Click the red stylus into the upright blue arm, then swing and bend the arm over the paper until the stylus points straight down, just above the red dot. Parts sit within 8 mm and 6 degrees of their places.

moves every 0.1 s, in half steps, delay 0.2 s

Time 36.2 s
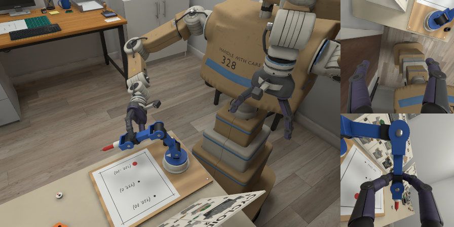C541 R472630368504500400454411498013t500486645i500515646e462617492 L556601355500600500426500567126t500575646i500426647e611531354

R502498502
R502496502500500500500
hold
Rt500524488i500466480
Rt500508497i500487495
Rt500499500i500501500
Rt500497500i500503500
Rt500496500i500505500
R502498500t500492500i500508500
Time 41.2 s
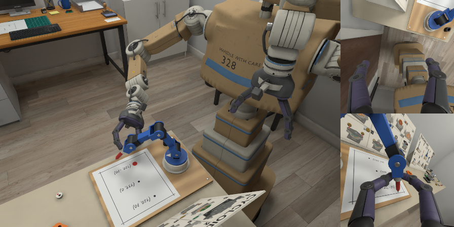C541 R463642368493515401415448498014t500486645i500516646e464620493 L556601355500600500426500567126t500575646i500426647e611531354

R516500501500498462500
R516500501500498462500
R514498502500500464500
R514498502502500465500
R514496500501500471500e497496494
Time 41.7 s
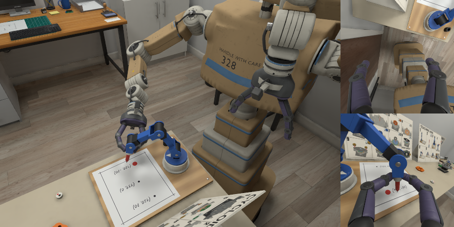C541 R467643368499517401402480498014t500486645i500516646e465621493 L556601355500600500426500567126t500575646i500426647e611531354

R510496500501500480500
R506496501500500488500
hold
hold
hold
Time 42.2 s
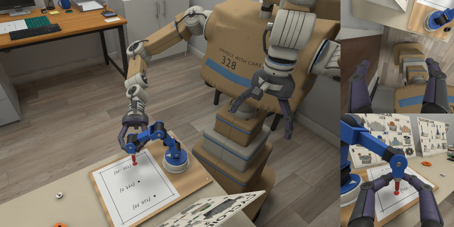C541 R469643369502518402400500498014t500486645i500516646e465621493 L556601355500600500426500567126t500575646i500426647e611531354

hold
R500496500
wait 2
R500496502
Rt500509497i500487495
Rt500501500i500499500
Rt500498500i500502500
Rt500496499i500504500
Rt500489500i500511500
Rt500481499i500516500
Rt500486500i500512500
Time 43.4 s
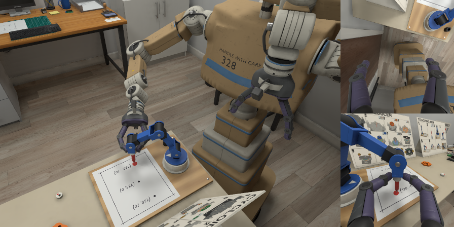C541 R469643369502517402400500498021t500481646i500519646e465621494 L556601355500600500426500567126t500575646i500426647e611531354

Rt500493500i500507500
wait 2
R502496502
hold
R501494508
R503494516
R501488532
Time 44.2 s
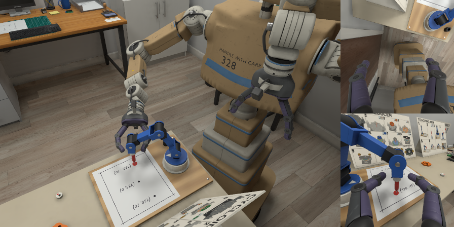C541 R469643369502517402400500498050t500466646i500532646e464621494 L556601355500600500426500567126t500575646i500426647e611531354

R500480551
R501466569
R499450581
R500442585
R501440581
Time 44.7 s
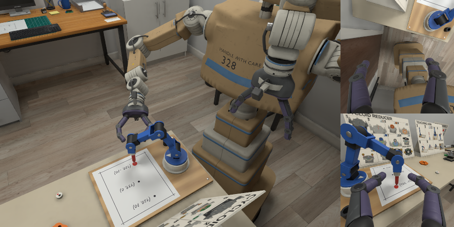C541 R468639379502518402400500498050t500466646i500532646e463617504 L556601355500600500426500567126t500575646i500426647e611531354

R501448567
R502464546
R503476528
hold
hold
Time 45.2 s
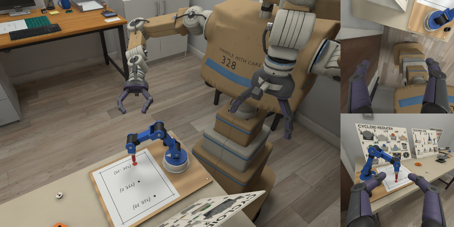C541 R468626398502518402400500498050t500466646i500532646e464604523 L556601355500600500426500567126t500575646i500426647e611531354

hold
hold
hold
hold
hold
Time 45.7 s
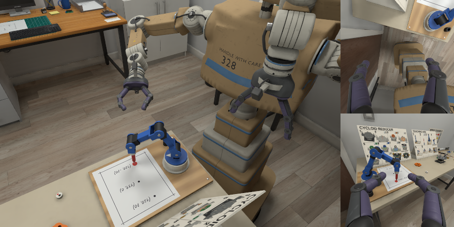C541 R468625399502517402400500498050t500466646i500532646e464603524 L556601355500600500426500567126t500575646i500426647e611531354

hold
hold
hold
hold
hold
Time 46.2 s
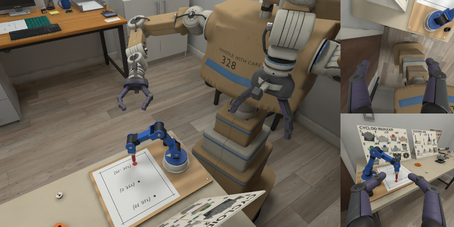C541 R468625399502517402400500498050t500466646i500532646e464603524 L556601355500600500426500567126t500575646i500426647e611531354

done
